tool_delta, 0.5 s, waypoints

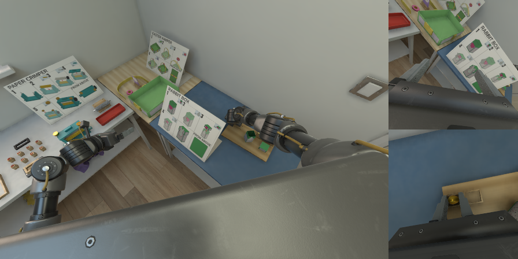R 281 843 575, 29 86 41, 82 0 -58, 26. L -348 601 356, 31 56 77, 93 -35 -12, 110. Camera 1625, 0 85 52, 100 0 0

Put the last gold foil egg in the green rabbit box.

R517540437517515486497 L500500500
